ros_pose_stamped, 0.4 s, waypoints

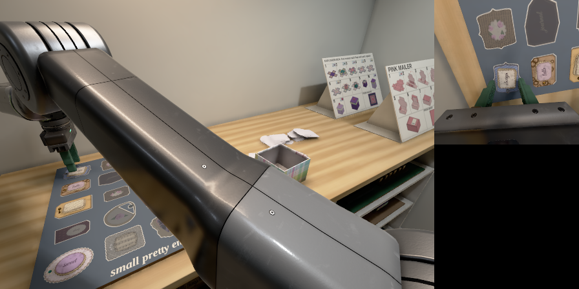R 772 279 42, -1 0 -100, -99 12 1, 46. Base. Camera 89 141 403, 77 -41 -49, -48 -88 -1
pose: {position: {x: 0.7715, y: 0.2793, z: 0.0425}, orientation: {x: 0.662, y: -0.749, z: -0.002, w: 0.002}}
gripper: {position: 0.0459}
base: {forward: 0.0000, left: 0.0000, turn_left: 0.000}

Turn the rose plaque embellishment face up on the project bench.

pose: {position: {x: 0.7719, y: 0.2788, z: 0.0426}, orientation: {x: 0.662, y: -0.749, z: -0.002, w: 0.002}}
base: {forward: 0.0012, left: -0.0492, turn_left: 0.000}
